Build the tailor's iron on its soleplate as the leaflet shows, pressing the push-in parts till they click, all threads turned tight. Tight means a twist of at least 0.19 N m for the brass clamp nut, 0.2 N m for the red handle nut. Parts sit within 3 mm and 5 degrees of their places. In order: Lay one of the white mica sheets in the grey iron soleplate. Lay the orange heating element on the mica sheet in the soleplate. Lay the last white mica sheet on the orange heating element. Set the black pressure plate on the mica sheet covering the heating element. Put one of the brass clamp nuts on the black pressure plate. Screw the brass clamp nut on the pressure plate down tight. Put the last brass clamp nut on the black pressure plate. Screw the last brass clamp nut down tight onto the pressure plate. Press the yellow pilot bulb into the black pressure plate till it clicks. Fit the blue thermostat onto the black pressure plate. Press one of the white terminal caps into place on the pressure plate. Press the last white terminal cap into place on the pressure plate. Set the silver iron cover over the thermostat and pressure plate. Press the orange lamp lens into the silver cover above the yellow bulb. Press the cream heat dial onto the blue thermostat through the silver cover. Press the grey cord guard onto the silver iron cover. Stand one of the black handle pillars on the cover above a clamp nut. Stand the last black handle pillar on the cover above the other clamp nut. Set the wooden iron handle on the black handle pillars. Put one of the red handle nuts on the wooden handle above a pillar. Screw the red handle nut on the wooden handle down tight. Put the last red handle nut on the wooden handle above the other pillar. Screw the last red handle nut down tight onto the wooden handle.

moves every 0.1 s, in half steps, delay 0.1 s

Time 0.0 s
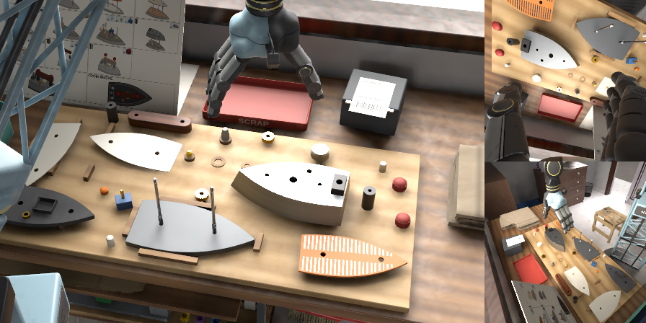C545 R508709500500600500400500492152t500408676i530590678m500590678r470590678e467572416

hold
R500496500t500503500i500497500m500497500r500497500
R500494500t500507500i500493500m500493500r500493500
R500492500t500510500i500490500m500490500r500490500
Rt500511500i500489500m500489500r500489500
Rt500509499i500490499m500490499r500490499
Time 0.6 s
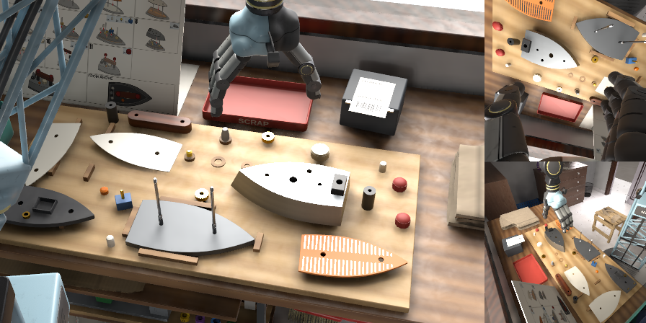C545 R508708500501600500400501492146t500414677i530583679m500583679r470583679e467572416

Rt500508499i500490499m500490499r500490499
Rt500506500i500490500m500490500r500490500
Rt500506500i500489500m500489500r500489500
Rt500507500i500488500m500488500r500488500 B494500500
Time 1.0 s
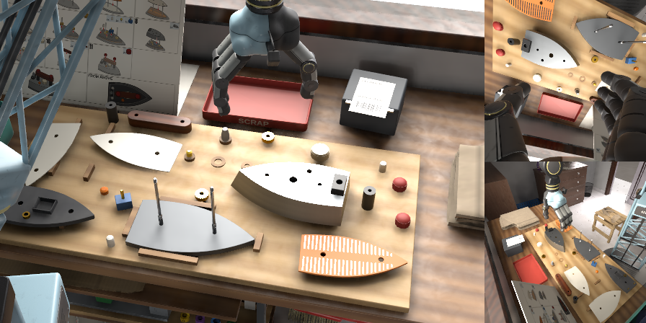C545 R508708500500600500400501492123t500424676i530570678m500570678r470570678e467572416

Rt500508500i500488500m500488500r500488500 B483500500
Rt500509499i500489500m500489500r500489500 B472500500
Rt500509499i500489500m500489500r500489500 B472500500
Rt500509500i500495500m500495500r500495500 B483500500
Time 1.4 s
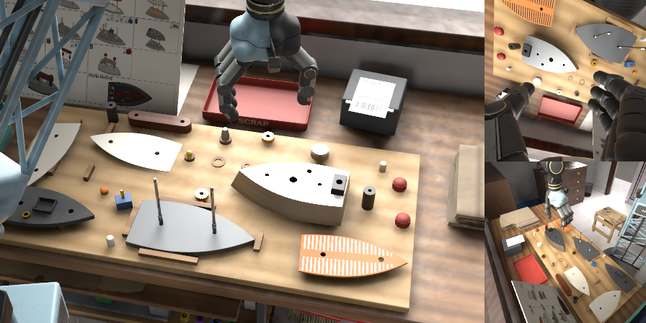C545 R509708495501600500400500492101t500432676i530556678m500556678r470556678e467572410

Rt500510500i500495500m500495500r500495500
Rt500511500i500497500m500497500r500497500
Rt500511500i500497500m500497500r500497500
Rt500505500i500496500m500496500r500496500
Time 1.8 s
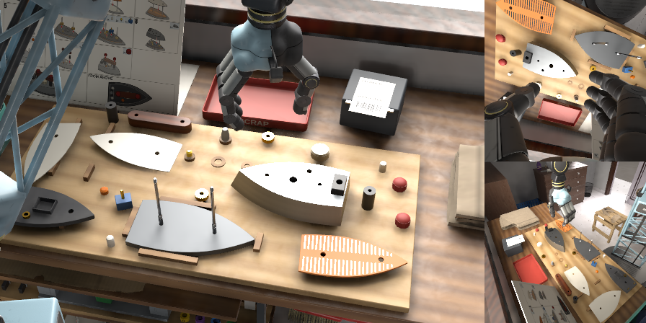C545 R509708491500600500400500492084t500443676i530550678m500550678r470550678e468572406

Rt500500499i500499500m500499500r500499500
Rt500502500
Rt500507500i500497500m500497500r500497500
Rt500517498i500492499m500492499r500492499
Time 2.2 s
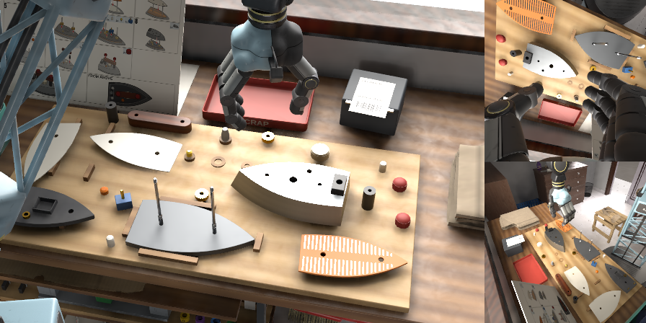C545 R509708490500600500400500492077t500447676i530547678m500547678r470547678e468572406

Rt500501500i500501500m500501500r500501500
Rt500497500i500503500m500503500r500503500
hold
R497500502500498500500
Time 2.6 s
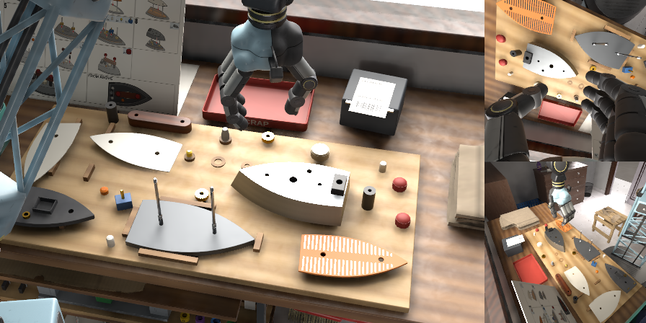C545 R509708490500600500400501492068t500454675i530545678m500545678r470545678e468572406

R492498506500496500500
R482498513500490500500
R476496521500484500500e487500512
R466496528500478500500e482500519
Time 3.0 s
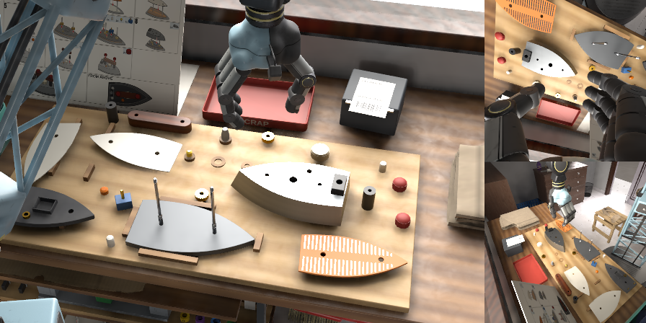C545 R508708492500600500401500489073t500451676i530547678m500547678r470547678e467572406

R457494535500474500500e477498522
R447492540500468500500e475498524
R440492543500464500500e474500525
R434492545500460500500e469500526
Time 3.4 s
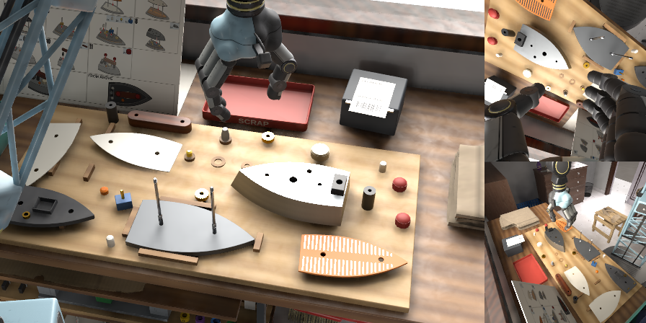C545 R499707498500600500404500472074t500451676i530547678m500547678r470547678e463572410

R428492547500458500500e466500528
R422490549500456500500e465498529
R418490547500456500500e463500528
R414490545500456500500e462500526
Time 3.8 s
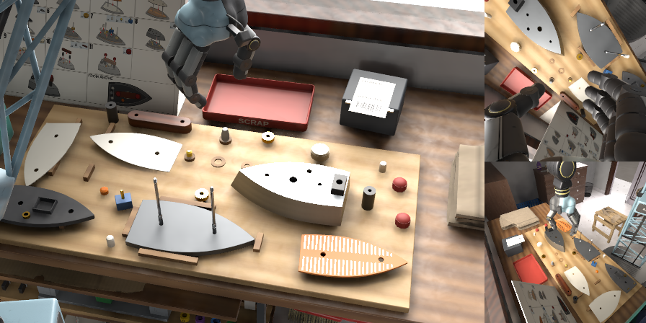C545 R485705507501600500416500445074t500451676i530547678m500547678r470547678e457572416

R414490542501456502500e461500525
R416490541501456502500e461498525
R419492536500458500500e461500522
R423492531500460500500e464500519
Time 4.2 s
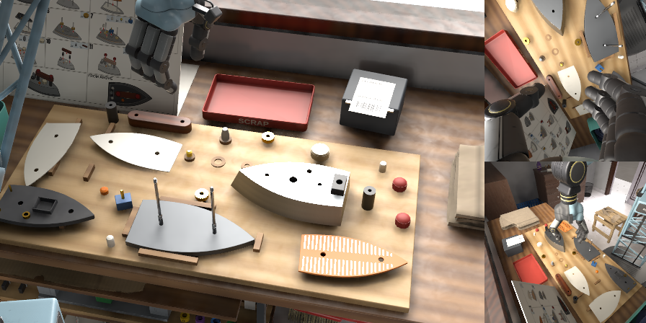C545 R468703516500600500437500422074t500451676i530547678m500547678r470547678e449572421

R429492526500464500500e468500514
R437492523501468502500e471498512
R446494518501472502500e476500511
R455494514500478500500e479500508
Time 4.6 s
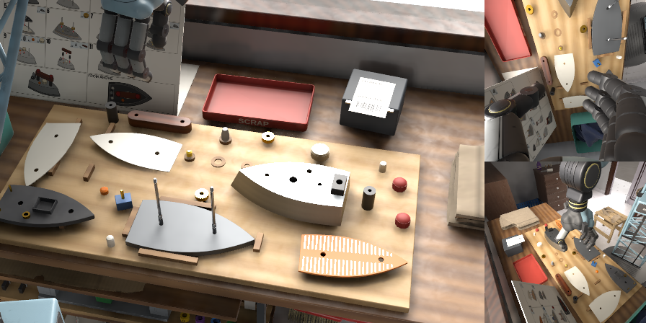C545 R454702522500600500459500409074t500451676i530547678m500547678r470547678e442572424

R464496509500484500500e485500506
R478498507500490500500e491500504
R490498503e497500502
Re498500501
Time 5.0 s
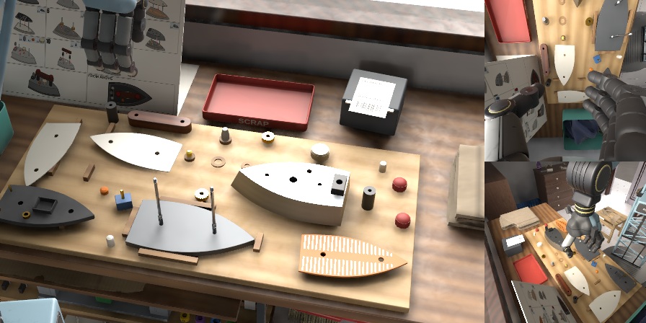C545 R446701524501600500471500404074t500451676i530547678m500547678r470547678e438572426

R500500500501500502500
hold
hold
hold
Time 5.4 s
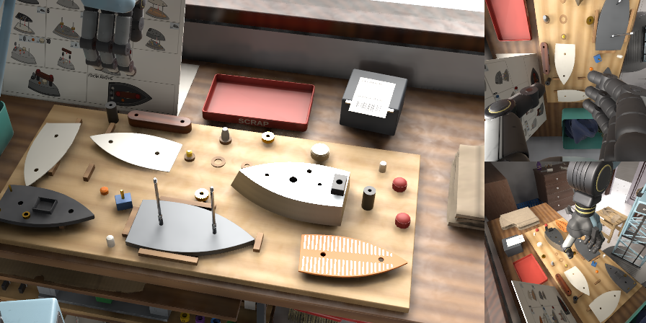C545 R446701524500600500471500404074t500451676i530547678m500547678r470547678e438572425

R500510500e498510501
R500526500e498528501
R500542500e500542500
R500544500e500546500
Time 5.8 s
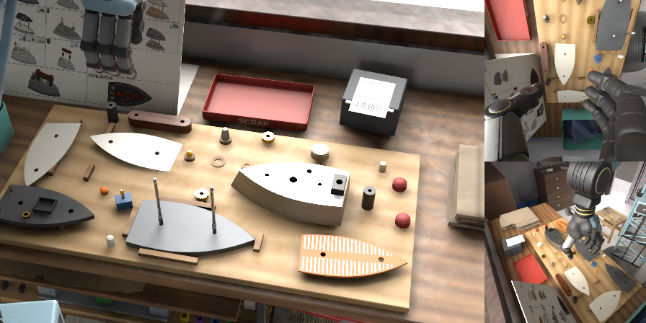C545 R446703524500600501471500404074t500451676i530547678m500547678r470547678e438574426

R500534500e500538500
R500518500e500522500
hold
hold
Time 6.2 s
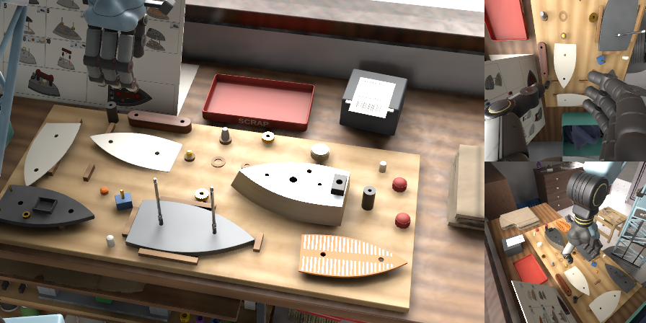C545 R446710524500600500471500404074t500451676i530547678m500547678r470547678e438581425

hold
hold
hold
R500490500
R500482500
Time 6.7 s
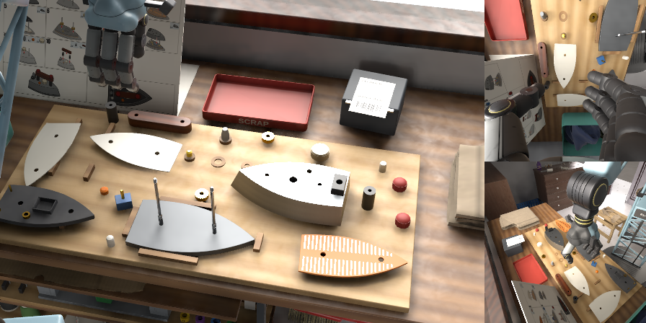C545 R446710524500600500471500404074t500451676i530547678m500547678r470547678e438581425

R500486500
R500504497498500501500e517504500
R502532499500498503500e533516507
R504556499499498506500e549526515
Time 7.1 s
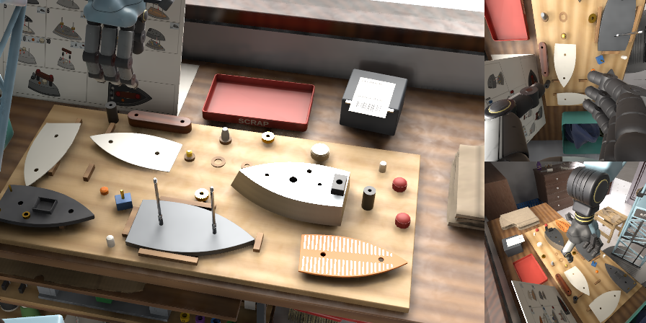C545 R446708524500600500472500404074t500451676i530547678m500547678r470547678e439581425

R506582498500498507500e570540523
R504598499502500509500e576550528
R505614496502500509500e575560533
R502618499502498506500e566564538
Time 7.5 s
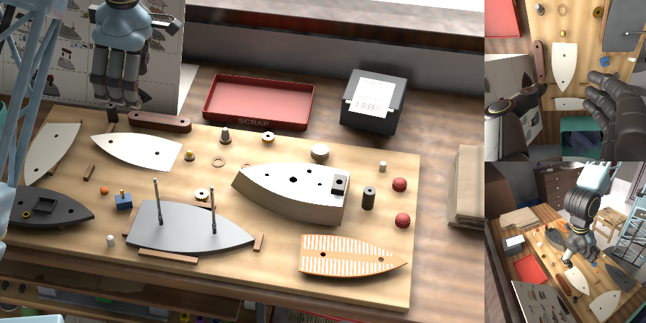C545 R447723524496600500473499404074t500450676i530547678m500547678r470547678e451588429

R500608500501498504500
R502594499
R500570497
R499548498
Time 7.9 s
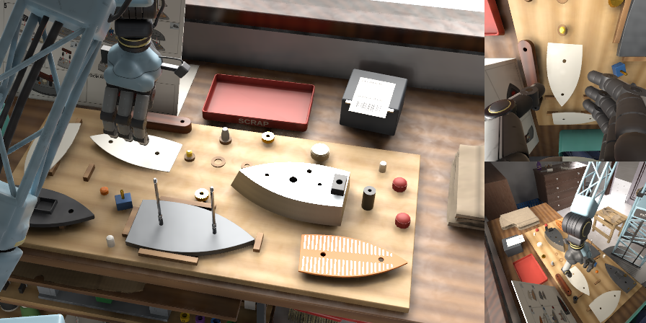C545 R447745524492600500474498404074t500450676i530547678m500547678r470547678e461600437

R500522500
R500508500
hold
hold
